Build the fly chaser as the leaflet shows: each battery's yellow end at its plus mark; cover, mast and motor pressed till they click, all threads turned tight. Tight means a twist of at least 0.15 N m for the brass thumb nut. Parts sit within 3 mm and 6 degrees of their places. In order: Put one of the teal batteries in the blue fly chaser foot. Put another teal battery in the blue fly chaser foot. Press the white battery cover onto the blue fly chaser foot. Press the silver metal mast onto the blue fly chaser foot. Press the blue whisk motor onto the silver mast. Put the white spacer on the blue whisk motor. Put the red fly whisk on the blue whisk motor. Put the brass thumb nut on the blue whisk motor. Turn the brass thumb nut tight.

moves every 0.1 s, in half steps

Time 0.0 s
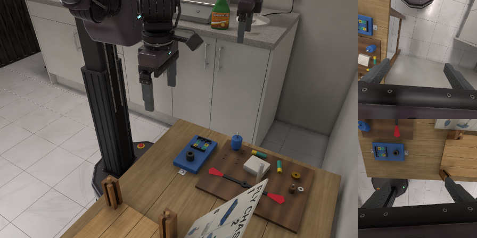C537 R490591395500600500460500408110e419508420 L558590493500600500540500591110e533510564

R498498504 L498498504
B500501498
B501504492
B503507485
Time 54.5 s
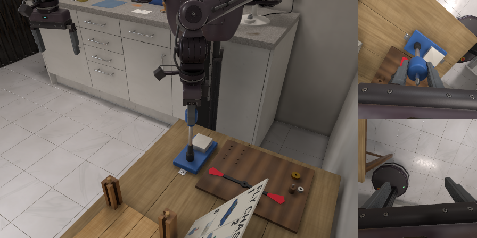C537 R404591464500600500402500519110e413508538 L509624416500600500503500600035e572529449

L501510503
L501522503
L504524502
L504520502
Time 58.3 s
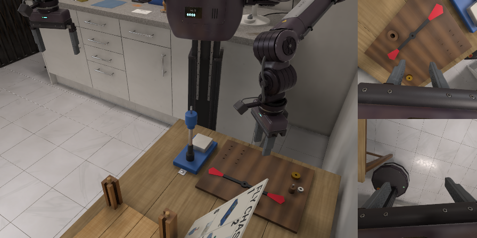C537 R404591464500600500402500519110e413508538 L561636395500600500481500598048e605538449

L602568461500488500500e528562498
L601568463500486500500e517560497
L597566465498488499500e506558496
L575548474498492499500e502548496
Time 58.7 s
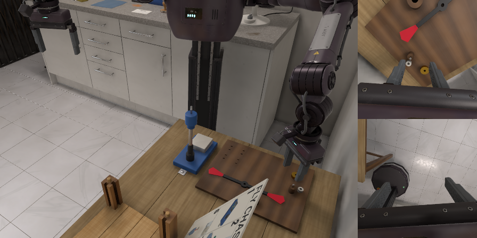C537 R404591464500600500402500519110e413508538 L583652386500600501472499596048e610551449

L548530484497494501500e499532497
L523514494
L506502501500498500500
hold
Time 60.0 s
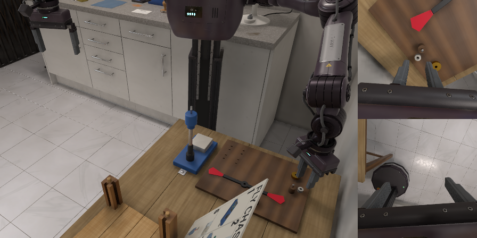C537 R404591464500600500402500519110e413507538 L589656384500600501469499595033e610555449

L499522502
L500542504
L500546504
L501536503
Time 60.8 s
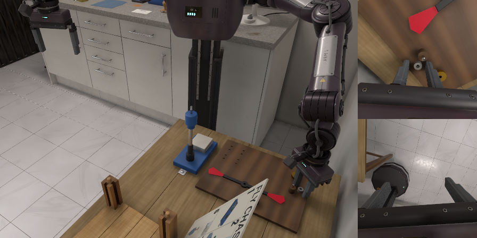C537 R404591464500600500402500519110e413507538 L589666384500600501469499595033e607561448

hold
hold
L500498504
hold
hold
hold
L501498503500500500467
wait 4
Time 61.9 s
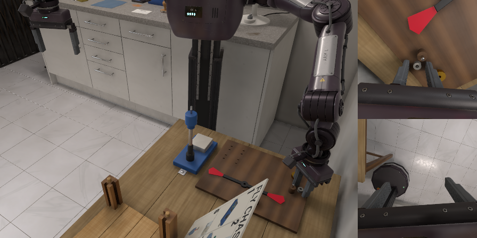C537 R404591464500600500402500519110e413507538 L589666384500600501469499595033e607561448

hold
hold
hold
hold
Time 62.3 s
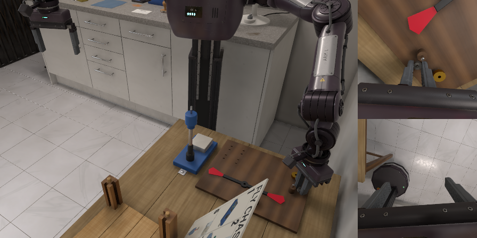C537 R404591464500600500402500519110e413507538 L589666384500600501469499595015e607561448

hold
L501482503
L501450503
L485424508499494502500
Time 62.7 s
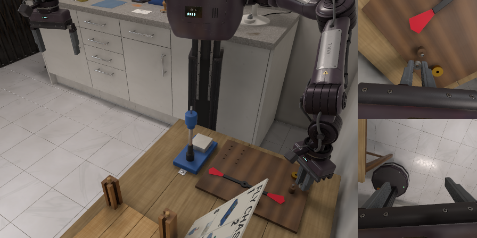C537 R404591464500600500402500519110e413507538 L589659384500600500468500595015e609558448

L461414521500482500500
L437416529501472498500
L418426535500464500500
L410434538500460500500e482472496
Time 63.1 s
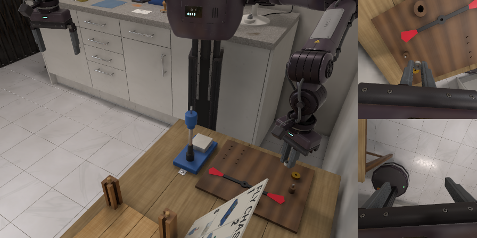C537 R404591464500600500402500519110e413507538 L573642390500600499447501585015e612549450

L410434538502460501500e468458493
L410434538502460501500e460454491
L410434538500460500500e453450492
L409436540500460500500e445444495
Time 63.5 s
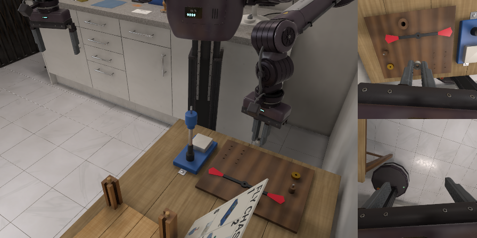C537 R404591464500600500402500519110e413507538 L553627398500600500424500565015e605539449

L410436538502460501500e440442499
L410436538502460501500e439452501
L410436538500460500500e435452506
L412436539500460500500e429448512
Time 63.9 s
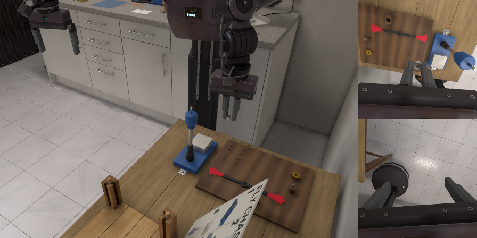C537 R404591464500600500402500519110e413508538 L533613406500600500408500539015e593527450

L413434537500460500500e427448517
L410440538500458500500e425462517
L407452539499458502500e422472517
L426478533499466502500e436484513
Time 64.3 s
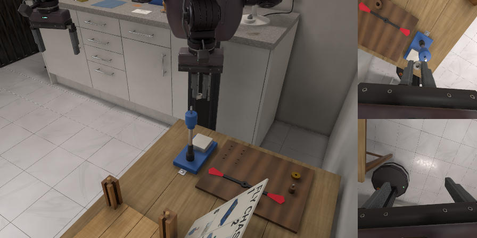C537 R404591464500600500402500519110e413508538 L512602415500600499400500509015e577517454

L462514519500482500500e462506499
L488526507502492501500e484516492
L502516501
L504502500499500502500
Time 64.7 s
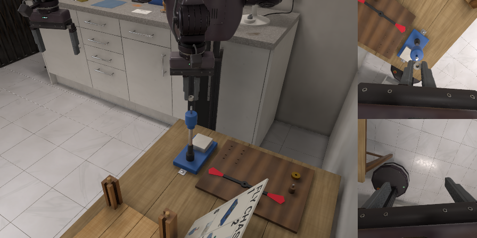C537 R404591464500600500402500519110e413507538 L509606416500600500400500503015e572518454

L503498504
hold
L503508504
L504528502
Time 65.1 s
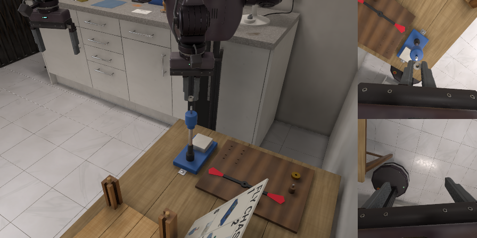C537 R404591464500600500402500519110e413507538 L509607416500600500400500503015e573518454

L504534500
L504522502
L504512502
L503508504
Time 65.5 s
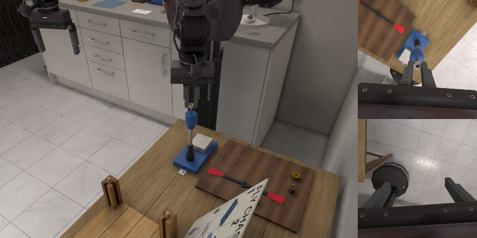C537 R404591464500600500402500519110e413507538 L509612416500600500400500503015e573521452

L503506504
hold
hold
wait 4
L505498503
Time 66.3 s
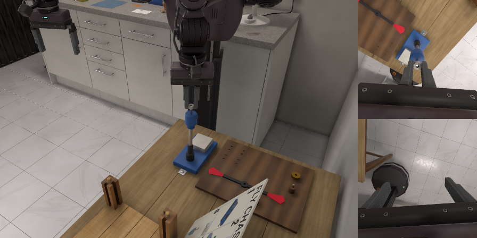C537 R404591464500600500402500519110e413507538 L509613416500600500400500503015e573522452

hold
hold
hold
L501508503
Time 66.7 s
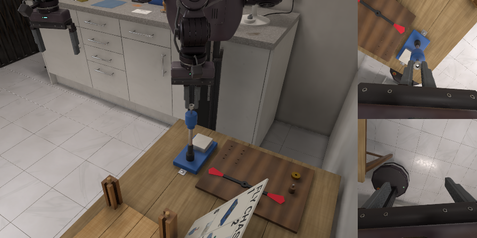C537 R404591464500600500402500519110e413507538 L509613416500600500400500503015e573522452

L501518503
L504522502
L504526502
hold
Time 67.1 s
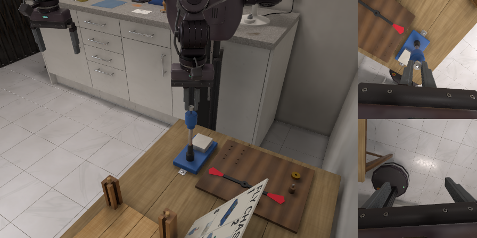C537 R404591464500600500402500519110e413507538 L509615416500600499400500503015e573523451

L502516501
hold
hold
hold
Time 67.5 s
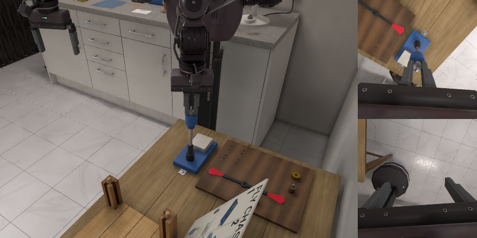C537 R404591464500600500402500519110e413508538 L509618416500600500400500503015e573524450

L504498502
hold
L504500502500500500523
hold
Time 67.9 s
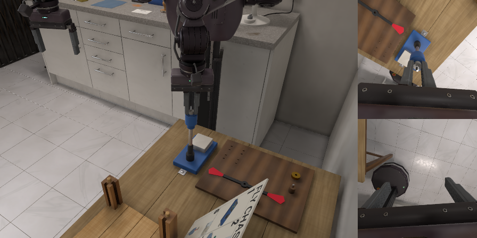C537 R404591464500600500402500519110e413507538 L509618416500600500400500503015e573524450

hold
hold
hold
hold
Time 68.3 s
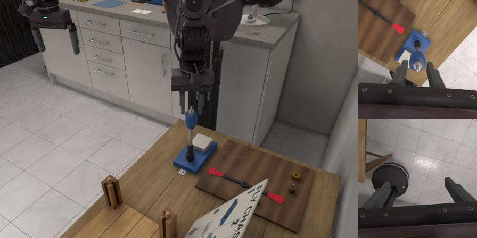C537 R404591464500600500402500519110e413507538 L509618416500600500400500503038e573524450

L502486501
L501464503
L511446496500494500500
L529438487500482500500
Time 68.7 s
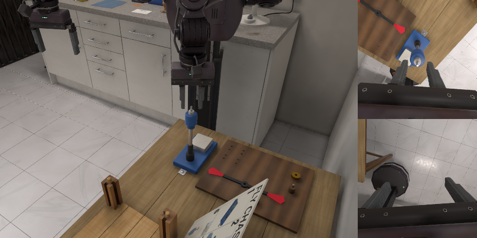C537 R404591464500600500402500519110e413507538 L510611415500600500400500501038e574521452

L549468473500466500500
L569524460500452500500
L579562452502444501500e537540480
L580570450500442500500
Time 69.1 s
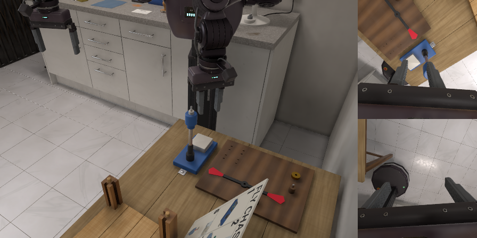C537 R404591464500600500402500519110e413508538 L523613407500600500405500468038e582524450

L579570452500442500500
L578570454500442500500
L575574457498444499500
L569582460498450499500
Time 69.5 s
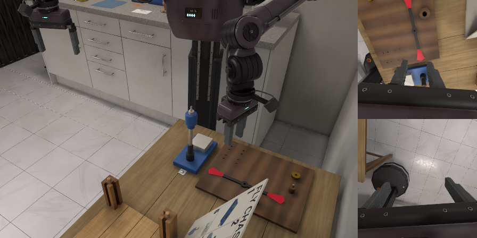C537 R404591464500600500402500519110e413508538 L539630396500600500428500430038e590535446

L556592467500460500500
L543602476500470500500
L527592486498482499500
L513566495498492499500e486538493
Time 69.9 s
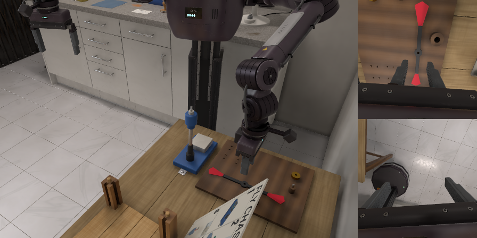C537 R404591464500600500402500519110e413508538 L549651390500600501447501415038e591549444

L504536500
L501514503
hold
hold
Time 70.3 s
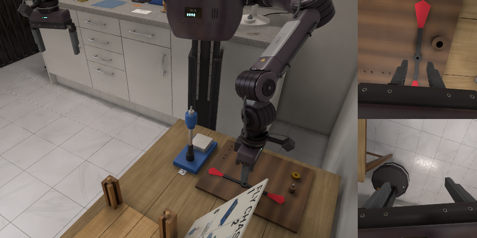C537 R404591464500600500402500519110e413508538 L549656390501600500448500415038e590552443

hold
L501522503
L501544503e488544496
Re500502491 L504548502e489546499
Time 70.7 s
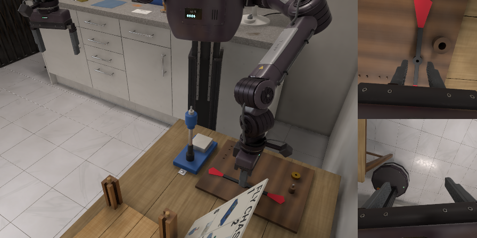C537 R404591464500600500402500519110e414508538 L549663390500600500448500415038e589556443

L504538502
L502520501
hold
hold
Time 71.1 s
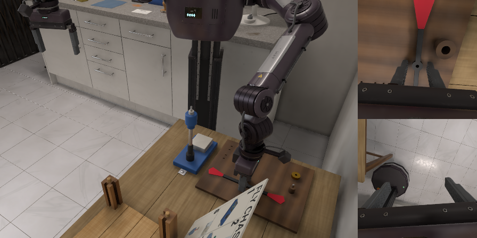C537 R404591464500600500402500519110e413508538 L549666390500600500448500415038e587560443

hold
L503498504499500502462
hold
hold
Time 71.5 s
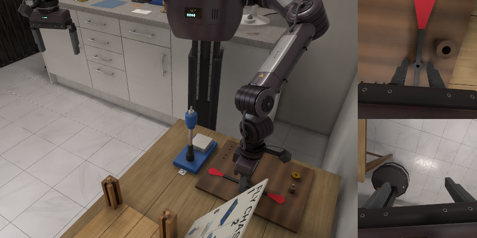C537 R404591464500600500402500519110e413508538 L549666390500600500448500415037e588560443

L502498501
hold
hold
L503494504
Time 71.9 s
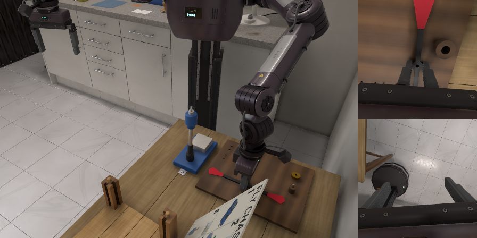C537 R404591464500600500402500519110e413508538 L549666390500600500448500415021e588560443

L503462504
L502426501
L501396503
L503380504
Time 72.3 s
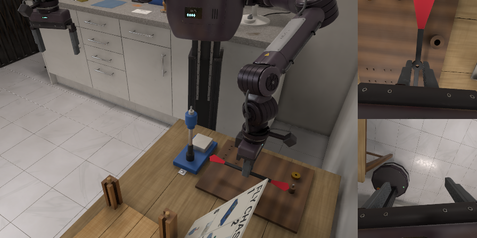C537 R404591464500600500402500519110e413508538 L549649390500600499448499415021e592552444

L500374504e505432509
L496374507501506498500
L487376513501518498500
L472384522502534501500e476428517
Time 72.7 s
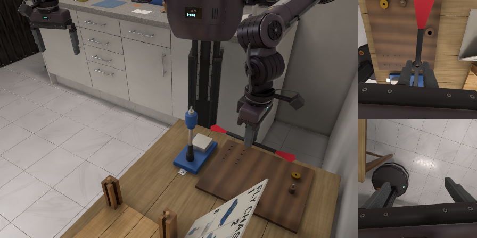C537 R404591464500600500402500519110e413508538 L547621391500600499440499420021e594536447

L452400534502556501500e463426520
L436422544500574500500e457440519
L429450550500582500500
L426470551500584500500
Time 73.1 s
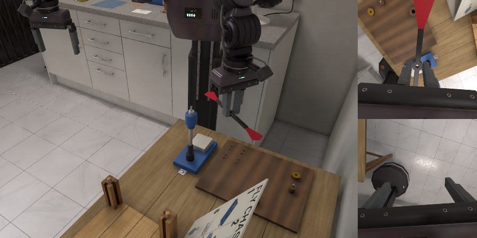C537 R404591464500600500402500519110e413508538 L534607400500600500409500458021e587522451

L426482551500586500500
L426488551500586500500
L426494551502586501500
L431500551502582501500
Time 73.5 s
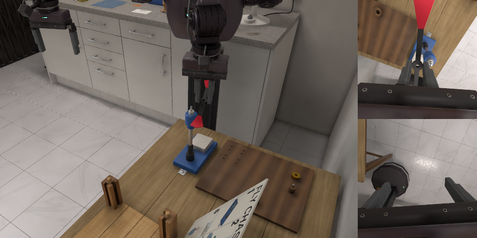C537 R404591464500600500402500519110e413508538 L515605412501600500405500530021e577517454

L448510537499560502500
L472520522499536502500
L490516511502516501500
hold
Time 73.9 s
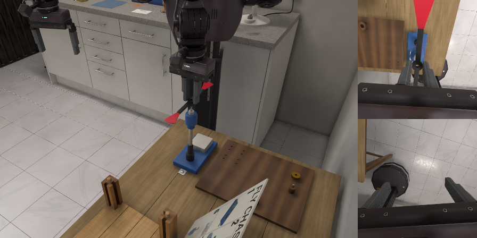C537 R404591464500600500402500519110e413508538 L509608416500600500415500553021e572517455

L504498502499500502500
hold
hold
L504510502
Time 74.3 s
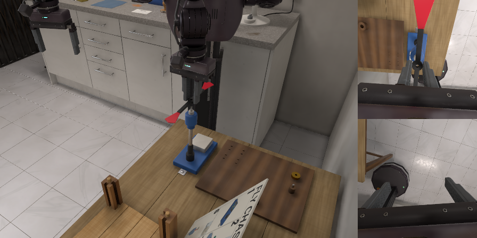C537 R404591464500600500402500519110e413508538 L509608416500600500415500553021e573517455

L504522502500498500500
L504522502
L504514502
L504508502
